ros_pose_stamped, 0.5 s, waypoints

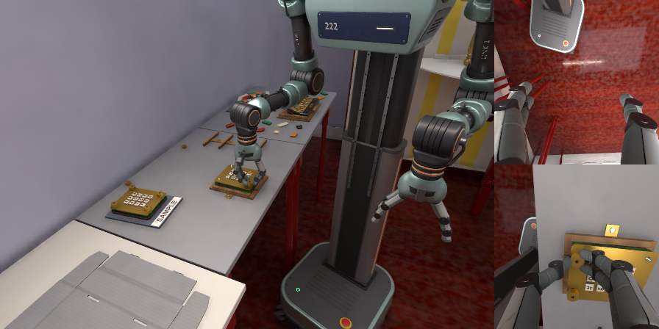R 301 -231 53, 0 1 -100, 45 -89 0, 10, tips 0 -16 145, 12 12 147, -12 12 146. L 262 250 115, 0 0 -100, -21 98 0, 126, tips 0 75 145, 12 -74 147, -12 -74 147. Base. Camera 875 346 621, -60 -61 -53, -69 72 -6
right_pose: {position: {x: 0.3009, y: -0.2314, z: 0.0527}, orientation: {x: -0.973, y: -0.230, z: -0.001, w: 0.002}}
right_gripper: {position: 0.0103}
right_thumb: {thumb_x: 0.0000, thumb_y: -0.0157, thumb_z: 0.1452}
right_index: {index_x: 0.0115, index_y: 0.0118, index_z: 0.1466}
right_middle: {middle_x: -0.0115, middle_y: 0.0116, middle_z: 0.1461}
left_pose: {position: {x: 0.2625, y: 0.2501, z: 0.1153}, orientation: {x: 0.107, y: -0.994, z: -0.001, w: 0.000}}
left_gripper: {position: 0.1261}
left_thumb: {thumb_x: 0.0000, thumb_y: 0.0751, thumb_z: 0.1454}
left_index: {index_x: 0.0115, index_y: -0.0741, index_z: 0.1465}
left_middle: {middle_x: -0.0115, middle_y: -0.0741, middle_z: 0.1465}
base: {forward: 0.0000, left: 0.0000, turn_left: 0.000}

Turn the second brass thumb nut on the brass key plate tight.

right_pose: {position: {x: 0.3001, y: -0.2315, z: 0.0530}, orientation: {x: -0.945, y: 0.326, z: 0.000, w: 0.001}}
right_gripper: {position: 0.0000}
right_thumb: {thumb_x: 0.0000, thumb_y: -0.0030, thumb_z: 0.1402}
right_index: {index_x: 0.0115, index_y: 0.0018, index_z: 0.1427}
right_middle: {middle_x: -0.0115, middle_y: 0.0044, middle_z: 0.1431}
left_pose: {position: {x: 0.2626, y: 0.2503, z: 0.1152}, orientation: {x: 0.107, y: -0.994, z: -0.001, w: 0.000}}
base: {forward: 0.0001, left: 0.0000, turn_left: 0.000}
